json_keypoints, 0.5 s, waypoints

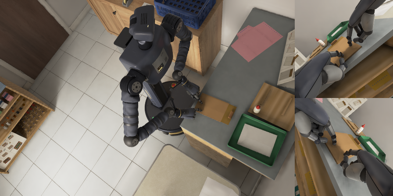R 350 -103 797, 15 12 -98, 78 60 19, 0, tips 33 78 94, 28 112 121, 6 40 64, -10 38 59, -22 37 55. L 304 21 792, 27 -5 -96, -95 14 -28, 0, tips 33 -78 94, 29 -115 119, 5 -40 64, -10 -38 59, -22 -38 54. Base. Camera 717 -478 2454, -40 18 -90, 81 53 -25
{"right": {"points": [331.8, -117.7, 915.0, 342.1, -109.0, 795.3, 357.7, -97.1, 799.2], "thumb": [32.9, 77.8, 94.4], "index": [28.3, 111.8, 120.7], "middle": [5.5, 40.1, 64.3], "ring": [-10.1, 37.7, 58.8], "little": [-21.8, 37.0, 55.0]}, "left": {"points": [270.7, 27.1, 906.8, 294.1, 22.4, 788.8, 313.1, 19.7, 794.4], "thumb": [32.7, -77.6, 94.2], "index": [29.3, -115.3, 119.1], "middle": [5.4, -39.9, 64.1], "ring": [-10.0, -37.8, 59.0], "little": [-21.8, -37.5, 54.2]}, "base": [0.0, 0.0, 0.000]}

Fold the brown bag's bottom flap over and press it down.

{"right": {"points": [305.2, -116.7, 911.1, 313.8, -109.7, 791.2, 329.4, -97.7, 794.7], "thumb": [32.8, 78.0, 94.3], "index": [29.3, 100.8, 123.7], "middle": [5.5, 40.2, 64.5], "ring": [-10.2, 37.7, 59.0], "little": [-20.9, 36.9, 55.7]}, "left": {"points": [245.4, 28.0, 903.5, 266.8, 24.3, 785.1, 285.9, 21.5, 790.3], "thumb": [32.8, -77.9, 94.6], "index": [27.9, -100.6, 124.3], "middle": [5.4, -39.9, 64.0], "ring": [-10.0, -38.0, 58.8], "little": [-21.6, -37.5, 54.2]}, "base": [-0.1, 0.0, 0.000]}
